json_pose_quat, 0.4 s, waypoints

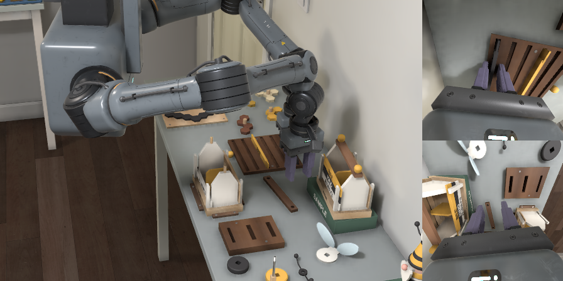R 521 -166 172, 0 0 -100, -91 -41 0, 38. L 543 165 25, 0 0 -100, -97 -25 0, 22. Base. Camera 308 -1598 1165, 0 85 -53, 100 2 2
{"right": {"position": [0.521, -0.166, 0.172], "rotation": [0.002, 0.841, -0.541, 0.000], "gripper": 0.038}, "left": {"position": [0.543, 0.165, 0.025], "rotation": [0.000, 0.792, -0.611, 0.001], "gripper": 0.022}, "base": [0.000, 0.000, 0.000]}

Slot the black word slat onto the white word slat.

{"left": {"position": [0.543, 0.165, 0.026], "rotation": [0.000, 0.792, -0.610, 0.001], "gripper": 0.000}}
